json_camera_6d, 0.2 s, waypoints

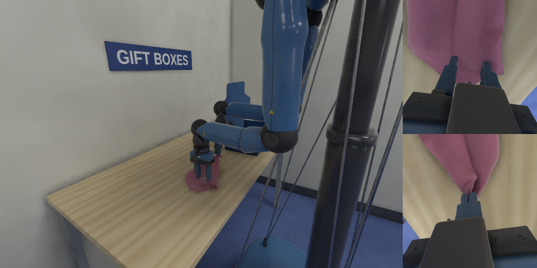R 85 92 961, -5 97 26, -80 -19 57, 2. L 10 187 824, 6 94 34, 87 12 -48, 42. Base. Camera 471, -4 -95 -31
{"right": {"position": [0.085, 0.092, 0.961], "rotation": [-0.603, 0.174, -0.779, -0.796, -0.193, 0.573], "gripper": 0.002}, "left": {"position": [0.010, 0.187, 0.824], "rotation": [0.490, -0.323, 0.809, 0.869, 0.116, -0.481], "gripper": 0.042}, "base": [0.000, 0.000, 0.000]}

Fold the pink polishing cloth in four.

{"right": {"position": [0.085, 0.092, 0.961], "rotation": [-0.604, 0.172, -0.778, -0.795, -0.193, 0.575], "gripper": 0.005}, "left": {"position": [0.009, 0.193, 0.827], "rotation": [0.483, -0.323, 0.814, 0.874, 0.113, -0.473], "gripper": 0.042}, "base": [0.000, 0.000, 0.000]}
